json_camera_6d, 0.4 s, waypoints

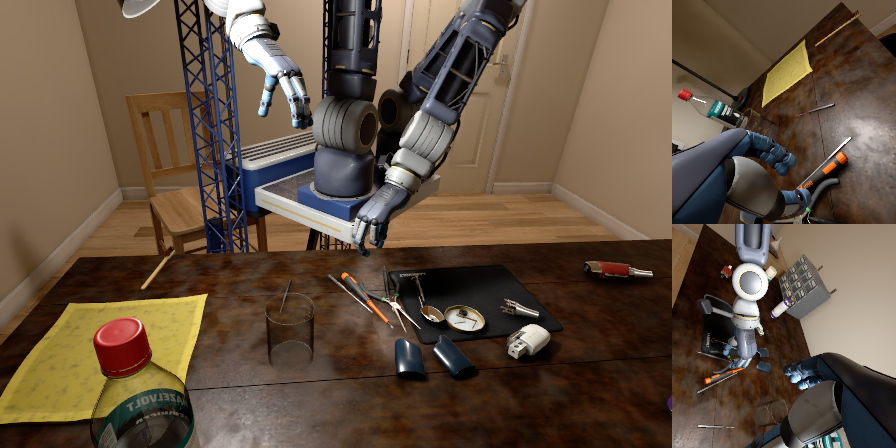R -85 -178 635, -3 89 45, 78 31 -54, 81, tips 13 -10 103, 18 89 104, 3 90 105, -11 90 102. L 65 40 709, -3 89 45, 75 -28 60, 26, tips 13 -20 105, 20 -58 106, 5 -58 105, -9 -34 56. Camera 452, 3 -89 -45
{"right": {"position": [-0.085, -0.178, 0.635], "rotation": [0.622, -0.338, 0.707, 0.782, 0.306, -0.542], "gripper": 0.081, "thumb": [0.013, -0.010, 0.103], "index": [0.018, 0.089, 0.104], "middle": [0.003, 0.090, 0.105], "ring": [-0.011, 0.090, 0.102]}, "left": {"position": [0.065, 0.040, 0.709], "rotation": [-0.657, -0.360, 0.663, 0.753, -0.279, 0.596], "gripper": 0.026, "thumb": [0.013, -0.020, 0.105], "index": [0.020, -0.058, 0.106], "middle": [0.005, -0.058, 0.105], "ring": [-0.009, -0.034, 0.056]}}

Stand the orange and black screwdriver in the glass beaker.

{"right": {"position": [-0.085, -0.178, 0.635], "rotation": [0.622, -0.338, 0.706, 0.782, 0.305, -0.543], "gripper": 0.081, "thumb": [0.013, -0.010, 0.103], "index": [0.018, 0.089, 0.104], "middle": [0.003, 0.090, 0.105], "ring": [-0.011, 0.090, 0.102]}, "left": {"position": [0.027, 0.064, 0.733], "rotation": [-0.512, -0.405, 0.757, 0.858, -0.211, 0.468], "gripper": 0.026, "thumb": [0.013, -0.020, 0.105], "index": [0.020, -0.058, 0.105], "middle": [0.005, -0.059, 0.106], "ring": [-0.008, -0.034, 0.056]}}
